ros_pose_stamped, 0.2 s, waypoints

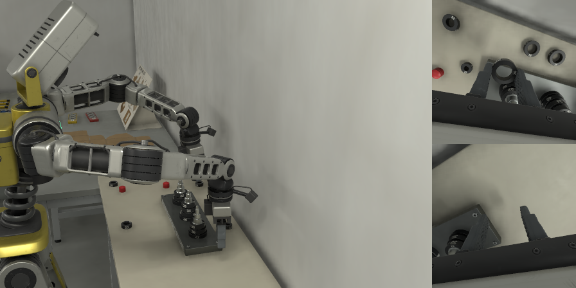R 495 -290 72, 0 0 -100, -27 -96 0, 53. L 546 104 97, 13 0 -99, 3 -100 1, 38. Base. Camera 51 -1527 813, 31 89 -33, 94 -33 0
right_pose: {position: {x: 0.4945, y: -0.2904, z: 0.0724}, orientation: {x: -0.991, y: 0.137, z: -0.001, w: 0.000}}
right_gripper: {position: 0.0527}
left_pose: {position: {x: 0.5461, y: 0.1038, z: 0.0969}, orientation: {x: 0.998, y: 0.017, z: 0.066, w: 0.002}}
left_gripper: {position: 0.0380}
base: {forward: 0.0000, left: 0.0000, turn_left: 0.000}

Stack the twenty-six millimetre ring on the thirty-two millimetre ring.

right_pose: {position: {x: 0.4944, y: -0.2905, z: 0.0725}, orientation: {x: -0.991, y: 0.137, z: -0.001, w: 0.000}}
left_pose: {position: {x: 0.5096, y: 0.0836, z: 0.1349}, orientation: {x: 0.998, y: 0.017, z: 0.063, w: 0.001}}
left_gripper: {position: 0.0295}
